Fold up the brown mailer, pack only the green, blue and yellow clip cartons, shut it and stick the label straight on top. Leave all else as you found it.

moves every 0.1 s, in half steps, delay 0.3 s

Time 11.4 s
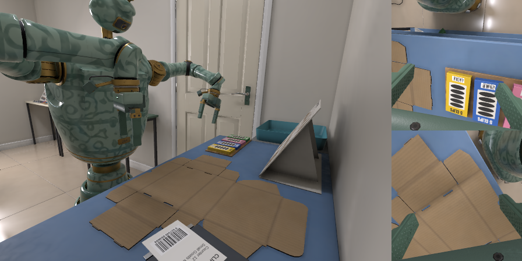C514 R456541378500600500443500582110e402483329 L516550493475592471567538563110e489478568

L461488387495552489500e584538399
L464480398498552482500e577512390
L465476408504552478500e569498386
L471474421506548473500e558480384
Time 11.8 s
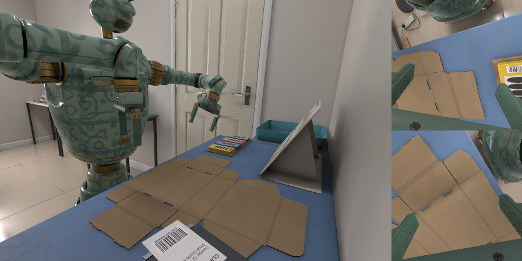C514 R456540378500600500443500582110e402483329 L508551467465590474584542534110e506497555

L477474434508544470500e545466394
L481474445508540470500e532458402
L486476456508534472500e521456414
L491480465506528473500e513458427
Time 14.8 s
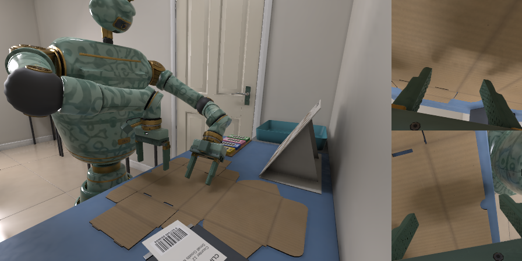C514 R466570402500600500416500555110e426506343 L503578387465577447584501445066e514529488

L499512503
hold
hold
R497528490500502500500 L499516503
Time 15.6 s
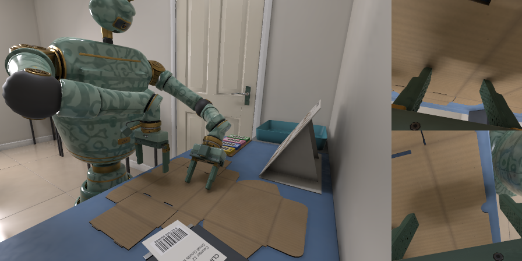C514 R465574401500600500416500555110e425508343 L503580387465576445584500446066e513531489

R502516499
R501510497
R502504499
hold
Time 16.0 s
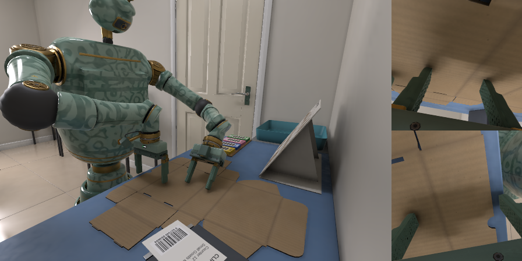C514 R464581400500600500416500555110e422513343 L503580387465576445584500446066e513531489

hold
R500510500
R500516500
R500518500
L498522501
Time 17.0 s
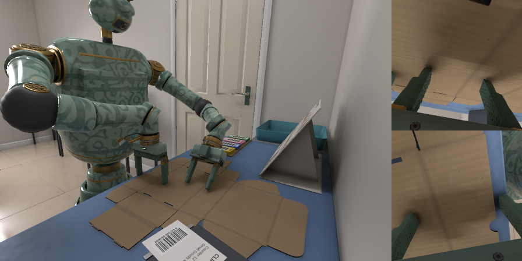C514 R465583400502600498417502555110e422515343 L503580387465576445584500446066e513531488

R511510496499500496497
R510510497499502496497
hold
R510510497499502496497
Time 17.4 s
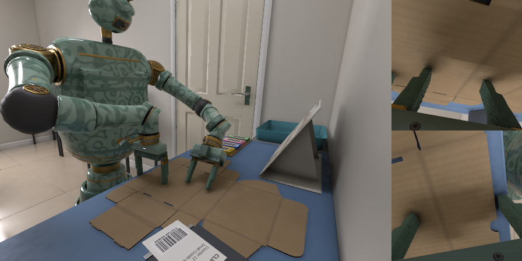C514 R465583400502600498416503555107e422515344 L503580387465576445584500446066e513531488

hold
R508510498499502496497
hold
R508510498499502498497
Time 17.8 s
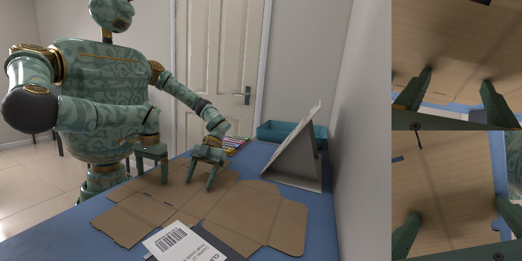C514 R465583399502600498416503555102e422515344 L503580387465576445584500446066e513531489

hold
R509510495499502496497
hold
R509510495499502498497
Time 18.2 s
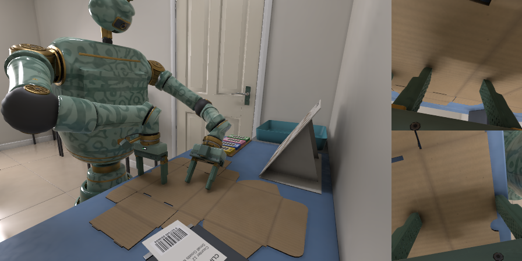C514 R465583400502600498416503555100e422515344 L503580387465576445584500446066e513531489

hold
R509510495499502496497
hold
R511510495499502498497
hold
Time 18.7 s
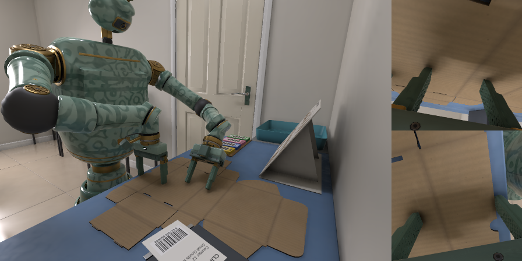C514 R465582400502600498416503555098e422515344 L503580387465576445584500446066e513531488

R511510495499502496497
hold
R511510495499502498497
R511510495499502498497
hold
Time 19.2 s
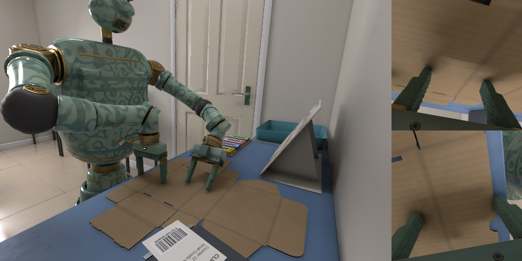C514 R465582400502600498416503554096e422515344 L503580387465576445584500446066e513531488

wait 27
R511508495506502505500
R511506495510502514500
R513502494515502522500
R512500492517502526497
R512498492520502530497
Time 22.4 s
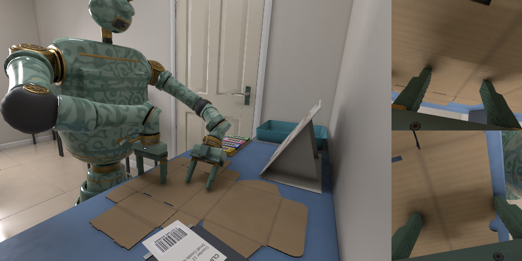C514 R465582400499600500416499555096e422515344 L503580387465576445584500446066e513531488

R514498491520502531497
R514498491523502533497
R512498492520502530516
R504506499506502506500
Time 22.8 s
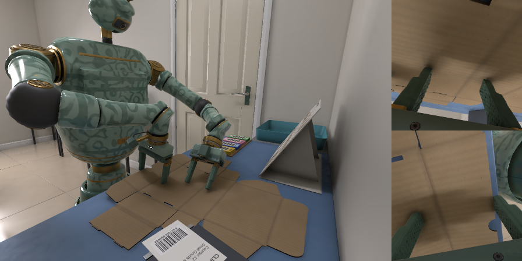C514 R465579400481597512418477553095e424513344 L503580387465576445584500446066e513531488

R495516504488502483500
R504502499501500502500 L504504499500500500500
R504500499 L504502499500500500500
hold
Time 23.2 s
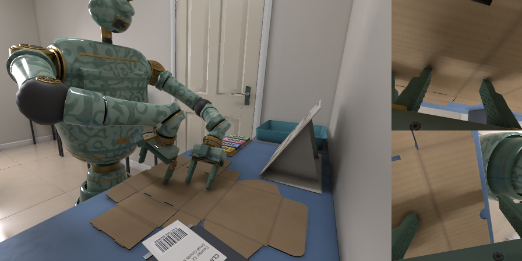C514 R466576400467592521423461550107e427511346 L503580387465576445584500446066e513531488

R500504500
hold
R500504500502500499500 L498504501
R496506501494500487500 L498512501
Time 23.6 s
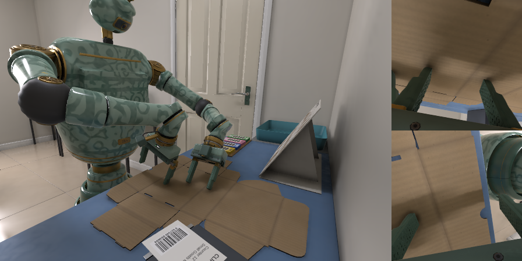C514 R466576399467592521423461551110e428511346 L504580387465576445584500446066e513531489

R494510500486500475500 L498522501
R494514500482500470500 L498524501
R499518498482500468500
R503520497480500469500
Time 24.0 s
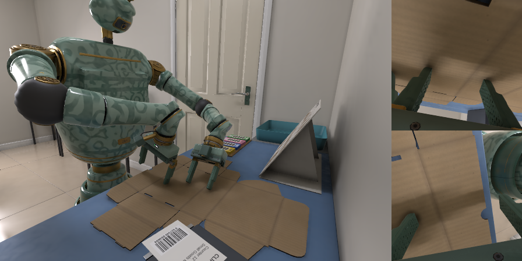C514 R466577400473595518421467552110e427511346 L504580387465576445584500446066e513531489

R503516497480502470500
R503510497480500470500
R505502496482500470500
R512494492487500477500
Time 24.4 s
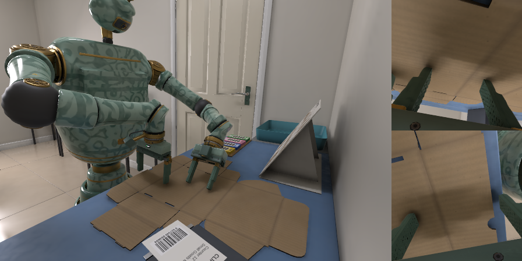C514 R466580399495600504417494555110e423512343 L504580387464575444584500446066e513532489

R519484488492500488500
R519474488496500495500
R521466485
R528462481
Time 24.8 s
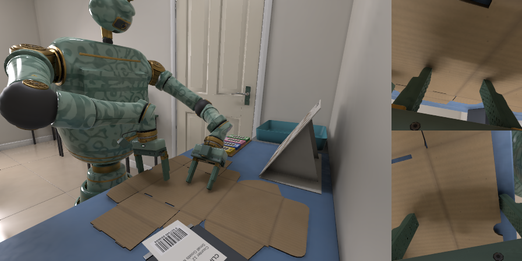C514 R467580398513599492418515554110e422513343 L504580387464575444584500446066e513532489

R535462477
R542464472
R547470469
R548478466
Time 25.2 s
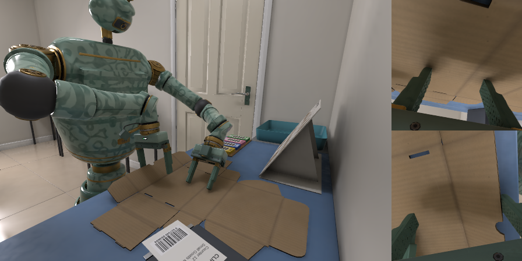C514 R470572397513599492417515554110e423508342 L504580387464575444584500446066e513532489

R546486467499500498500
R547496469501500504500
R545506469504500507500
R543514470505500509500
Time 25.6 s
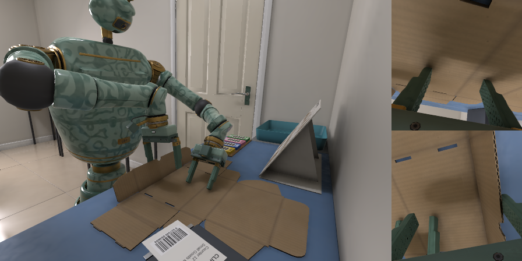C514 R478566391513599492417515554110e424503341 L504580387464575444584500446066e513532489

R542522472506500506500
R536528474504500507500
R531530478504500505500
R526530482
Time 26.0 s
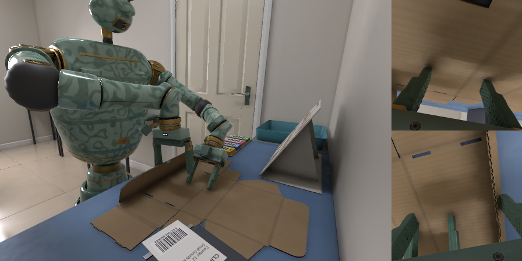C514 R487568386507600496417509554110e426504343 L504580387464575444584500446066e513532489

R523528487
R517522488
R514518490
hold
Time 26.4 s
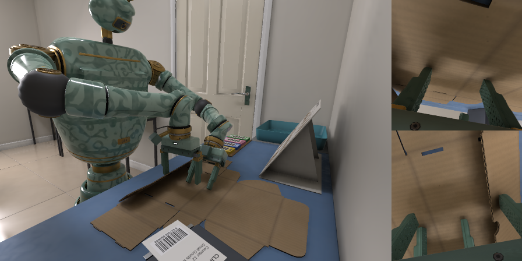C514 R491573382503600499416503554110e429507346 L504580387465575444584500446066e513532489

hold
R510512493496502493500
hold
hold
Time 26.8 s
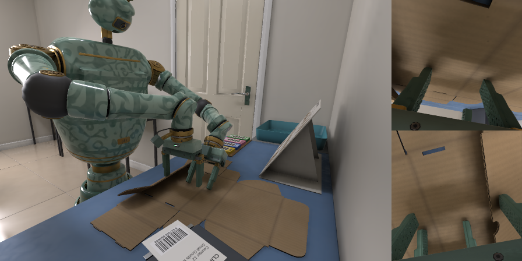C514 R492574382501600500416501554110e430508347 L504580387465575444584500446066e513532489

hold
hold
hold
hold
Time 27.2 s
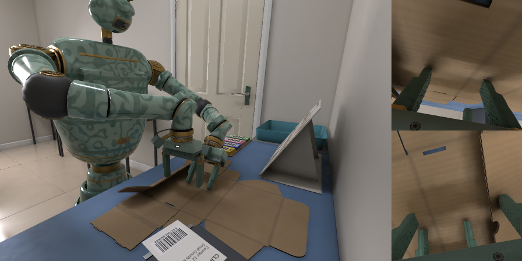C514 R492574382502600499416502554110e430508347 L504580387464575444584500446066e513532489

hold
hold
hold
hold
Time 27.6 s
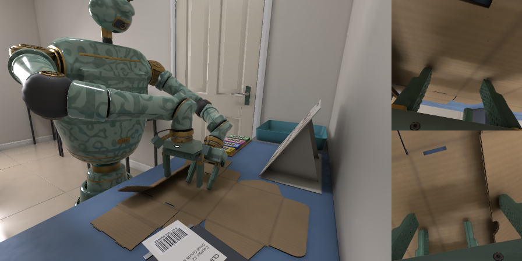C514 R492574382502600499416502554110e430508347 L504580387464575444584500446066e513532489

hold
hold
hold
R506500494
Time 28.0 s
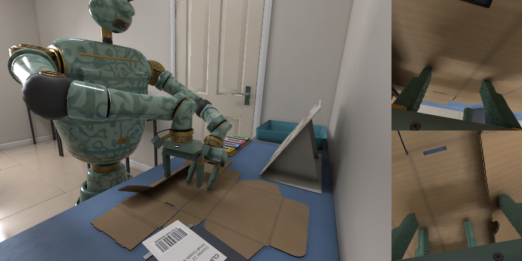C514 R492574382502600499416503554110e430508347 L504580387464575444584500446066e513532489

R506462494
R498424492499502496460
R462426493505500494460
R423456495512500492474
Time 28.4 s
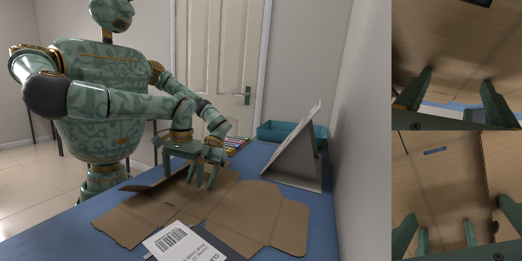C514 R492573382503600499416503555110e430508347 L504580387464575444584500446066e513532489

R399482492516500491500
R391494492517500493500
R389500494519498494500
R388500495519498494500
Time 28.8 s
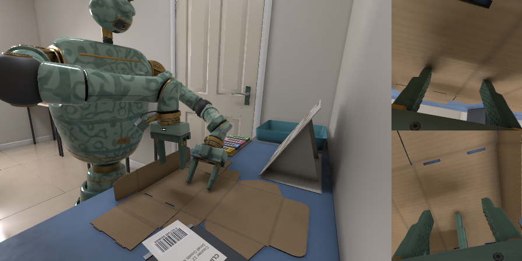C514 R482561380508600504417504555066e422501339 L504580387464575444584500446066e513532489

R385500494519498494500
R387500493519500494500
R389504494521500493500
R396514495521498493500
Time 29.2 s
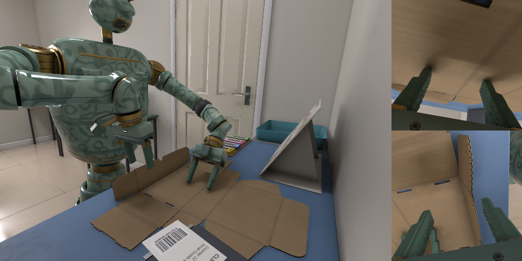C514 R459560379514598516417503555066e398503329 L504580387464575444584500446066e513532489

R427548495513498496500
R466580498
R504586492
R529570485
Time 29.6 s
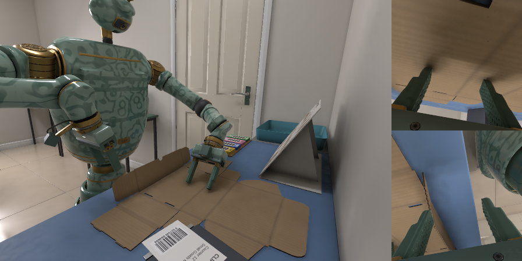C514 R438562378519594528416501555066e368503327 L504580387464575444584500446066e513532489

R551542476
R565522474
R576504481
R575498493
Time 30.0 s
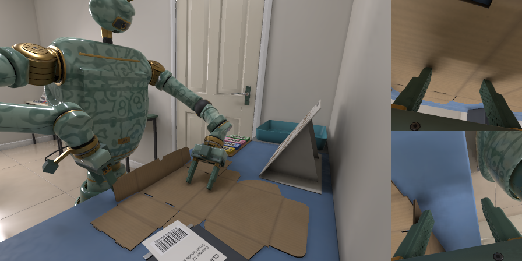C514 R439578376519594529416500555066e365509329 L504580387465575444584500446066e513532489

R570498516
R564498537
R550500554
R535500560
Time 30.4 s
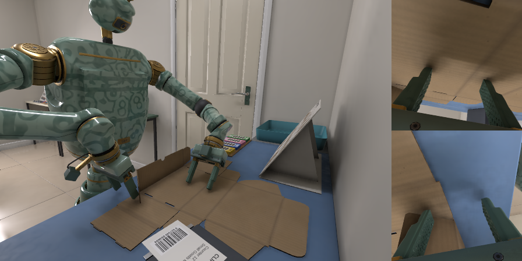C514 R454579373518594530416499554066e377513329 L504580387464575444584500446066e513532489

R519500542
hold
R503500501
R502500499500500500460
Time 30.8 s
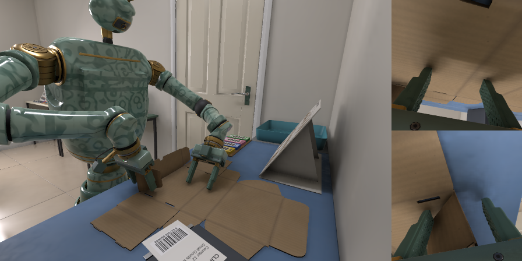C514 R463579384519594529416500555066e391517331 L504580387464575444584500446066e513532489

R502500499500500500460
R499502498500500500461
hold
hold
